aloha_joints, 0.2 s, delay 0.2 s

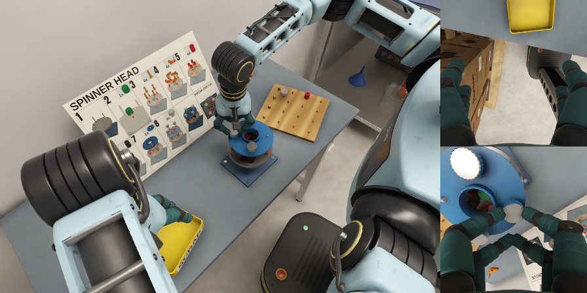R joints 105 10 -101 90 101 -84 39, 443 22 162, 5 -6 -100, 78 63 0, 16, tips 18 -17 129, 19 16 130, -19 3 125, -19 -5 126. L joints 15 112 8 113 -61 102 -65, 351 390 316, 0 0 -100, 0 -100 0, 112, tips 19 66 131, 19 -66 131, -19 -66 131, -19 66 131. Torso joints 664. Base. Camera 184 406 739, 36 -44 -82, -82 -57 -5
[0.256, 1.955, 0.139, 1.972, -1.059, 1.775, -1.139, 1.00, 0.019, 0.066, 0.131, 0.019, -0.066, 0.131, -0.019, -0.066, 0.131, -0.019, 0.066, 0.131, 1.836, 0.168, -1.768, 1.562, 1.771, -1.473, 0.674, 0.15, 0.018, -0.017, 0.129, 0.019, 0.016, 0.130, -0.019, 0.003, 0.125, -0.019, -0.005, 0.126, 0.664, 0.000, 0.000, 0.000]

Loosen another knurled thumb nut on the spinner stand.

[0.255, 1.956, 0.140, 1.972, -1.057, 1.776, -1.139, 1.00, 0.019, 0.066, 0.131, 0.019, -0.066, 0.131, -0.019, -0.066, 0.131, -0.019, 0.066, 0.131, 1.779, 0.178, -1.705, 1.561, 1.707, -1.437, -0.492, 0.02, 0.018, 0.023, 0.100, 0.019, -0.035, 0.076, -0.019, -0.036, 0.081, -0.019, 0.034, 0.081, 0.664, 0.000, 0.000, 0.000]
